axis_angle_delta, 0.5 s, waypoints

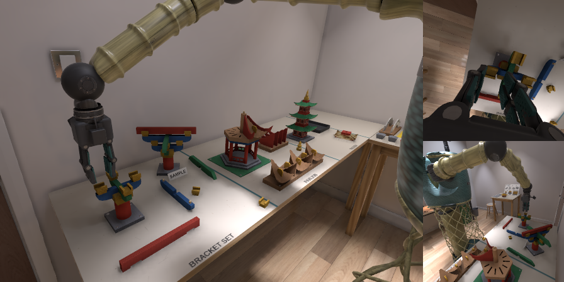R 801 -25 187, 0 -1 -100, -43 -90 1, 37. Camera 329 358 502, 35 -86 -38, -92 -38 3

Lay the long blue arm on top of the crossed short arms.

position: -5.6 -8.4 0.2; rotation: -0.47 -0.88 -0.06 5.6
